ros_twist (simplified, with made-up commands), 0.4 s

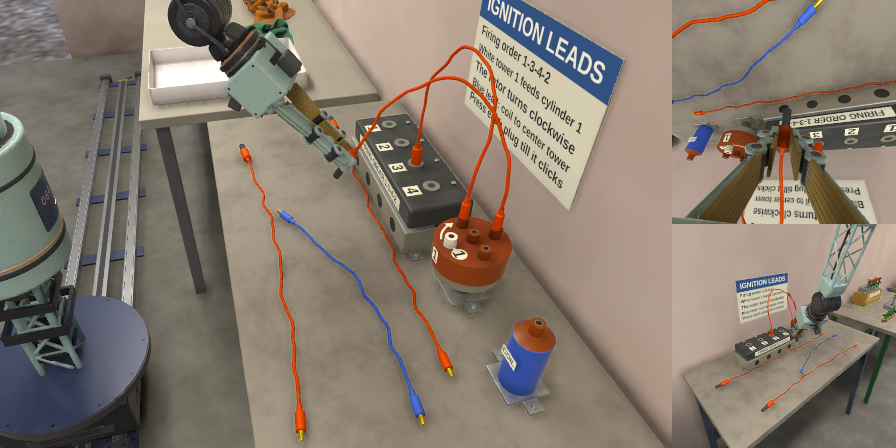R 769 -330 188, 64 -26 -73, 40 92 3, 19. Camera 539 -1132 712, 20 74 -64, 97 -26 0

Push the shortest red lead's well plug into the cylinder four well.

twist: {linear: {x: 0.188, y: -0.045, z: 0.035}, angular: {x: -0.27, y: -0.61, z: 0.18}}
gripper: {position: 0.001}
